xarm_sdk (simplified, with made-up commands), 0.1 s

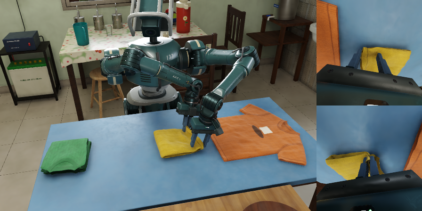R 359 78 825, 25 -24 -94, 1 97 -24, 7. L 490 94 839, -7 -20 -98, 0 -98 20, 44. Base. Camera 1347 -218 1578, -84 15 -52, 19 98 -4
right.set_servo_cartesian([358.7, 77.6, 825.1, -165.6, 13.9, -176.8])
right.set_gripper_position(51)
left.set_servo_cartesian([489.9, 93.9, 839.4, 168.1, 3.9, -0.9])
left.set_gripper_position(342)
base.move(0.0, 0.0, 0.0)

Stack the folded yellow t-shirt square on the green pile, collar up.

right.set_servo_cartesian([358.7, 77.7, 825.0, -165.8, 13.8, -176.8])
right.set_gripper_position(34)
left.set_servo_cartesian([490.9, 99.2, 839.4, 168.4, 4.0, -0.8])
left.set_gripper_position(420)
